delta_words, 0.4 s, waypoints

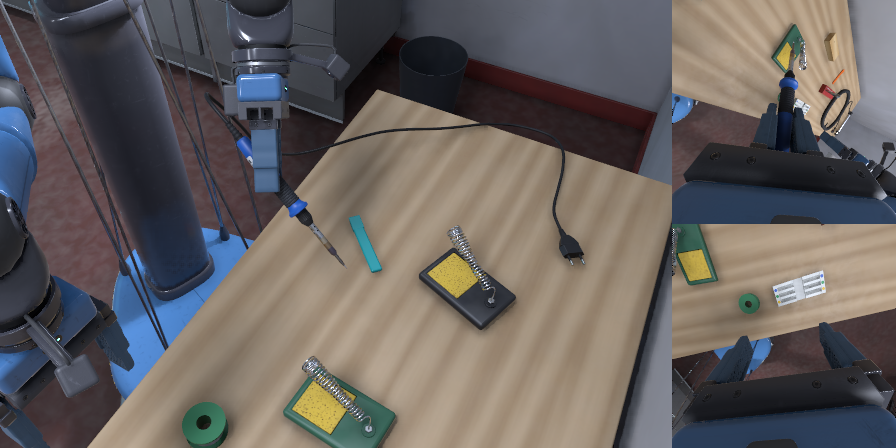R -250 554 255, 5 100 -8, -52 -4 -85, 94. L -86 533 522, 2 77 -63, -1 -63 -77, 22. Camera 1622, -1 76 65, 100 1 0

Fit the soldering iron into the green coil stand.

R left 1 tipaway 0 L left 63 down 27 near 91 ccw 5 tipleft 1 close 22
